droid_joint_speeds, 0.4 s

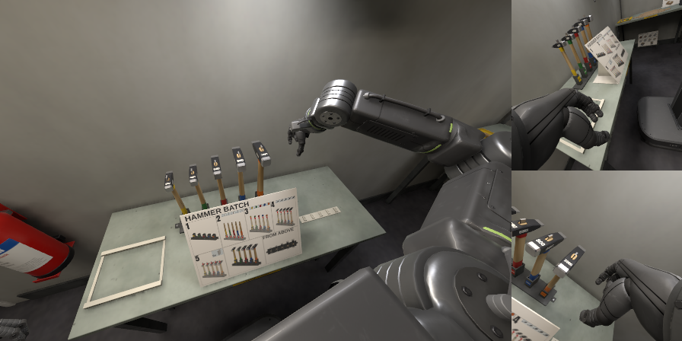R joints 96 81 -83 125 69 -78 56, 468 -329 442, 2 2 -100, 98 -18 1, 33, tips 12 8 104, 12 71 105, 5 36 62, -8 34 55, -18 33 50. L joints 15 90 -43 87 136 -67 -70, 341 443 236, -34 -18 -92, -57 82 4, 23, tips 13 -21 105, 20 -58 105, 5 -57 105, -8 -34 55, -18 -33 49. Torso joints 807. Base. Head -25 44. Camera 127 -34 761, 65 -31 -70, -43 -90 0

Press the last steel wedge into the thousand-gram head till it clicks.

done
